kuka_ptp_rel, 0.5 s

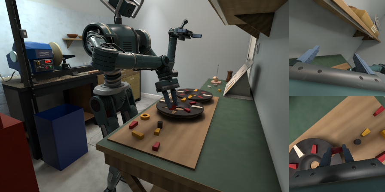R joints 75 45 -92 117 -129 88 100, 460 -189 951, 37 -17 -91, -43 -90 -1, 34. L joints 35 17 15 138 -120 88 12, 444 185 1288, 78 -62 -7, -59 -77 22, 110. Torso joints 462. Base. Camera 680 -896 1228, -44 84 -31, 88 47 1

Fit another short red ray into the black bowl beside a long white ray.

R: PTP_REL {A1 -1.20, A2 -15.72, A3 -2.79, A4 -0.05, A5 3.06, A6 13.68, A7 30.14}
R: GRIP(0.0)
L: PTP_REL {A1 0.17, A2 0.02, A3 -0.12, A4 0.00, A5 -0.07, A6 0.07, A7 0.13}
